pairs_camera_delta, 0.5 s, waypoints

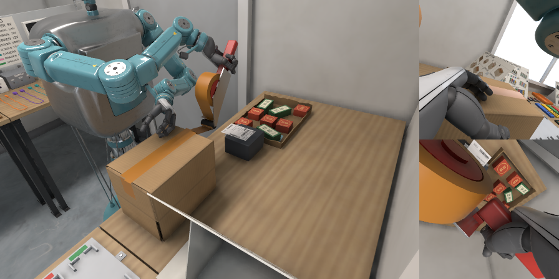R 103 -252 864, 87 28 -39, 31 30 90, 0, tips 36 75 92, 20 31 100, 5 31 70. L -184 -30 830, -46 77 -44, -80 -16 57, 62, tips 15 -8 125, 21 -85 125, 4 -85 126. Base. Camera 645, -6 -82 -57

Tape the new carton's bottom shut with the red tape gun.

R: position x=+1 y=+5 z=+4 rotation rx=-2.8 ry=-1.5 rz=+2.4 thumb thumb_x=-4 thumb_y=+11 thumb_z=-13 index index_x=-1 index_y=-5 index_z=-4 middle middle_x=+0 middle_y=+1 middle_z=+1 | L: position x=+0 y=+3 z=+2 rotation rx=+0.7 ry=-0.4 rz=+0.3 grip=-1 thumb thumb_x=+0 thumb_y=+0 thumb_z=+0 index index_x=+0 index_y=+0 index_z=+0 middle middle_x=-2 middle_y=+2 middle_z=+0 | base forward=+0 left=+0 turn_left=+0.0
